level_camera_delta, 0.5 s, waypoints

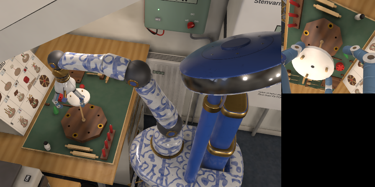R -316 1030 817, 0 100 0, -93 0 36, 99, tips 0 -63 146, 38 22 146, -56 34 146. Base. Camera 2062, 0 77 64, 100 0 0

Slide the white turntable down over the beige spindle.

R497511499507500492483t500514500i494496499m517485500 B500500500
